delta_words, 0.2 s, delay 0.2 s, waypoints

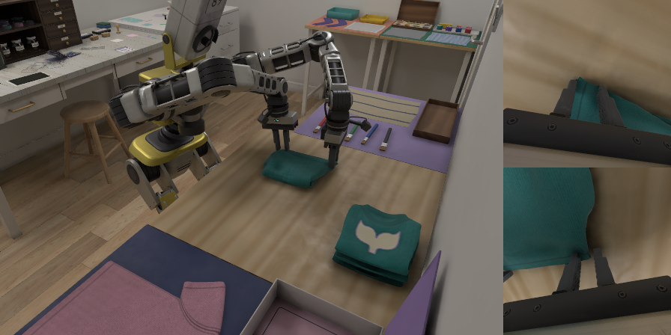R 110 636 1072, 15 98 -9, -89 17 42, 21. L 269 641 994, 3 100 -2, -42 0 -91, 33. Base. Camera 660, 0 56 83, 100 -1 0

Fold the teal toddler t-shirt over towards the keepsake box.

R right 0 tipaway 1 close 6 L down 1 cw 1 open 1 B500500500
